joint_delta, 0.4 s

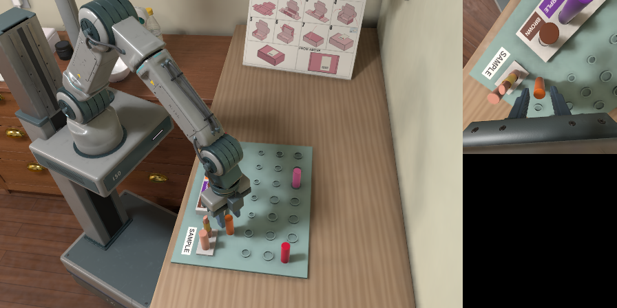R joints 6 33 -4 100 2 48 10, 574 -77 74, 0 0 -100, 34 94 0, 37. Torso joints 515. Camera 927 -548 912, -39 57 -72, 86 51 -6

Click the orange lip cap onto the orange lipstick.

R500506500502501491500500
